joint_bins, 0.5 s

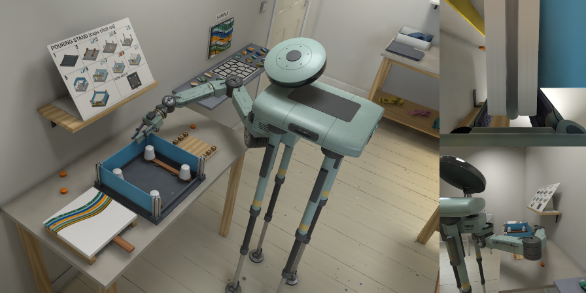R joints 45 100 -97 108 -13 28 104, 704 308 958, 1 95 -30, -100 2 1, 20. Torso joints 609. Base. Camera -290 1376 2085, 36 -70 -62, -84 -53 11

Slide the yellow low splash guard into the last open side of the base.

129 135 134 127 132 131 133 42 128 128 128 128
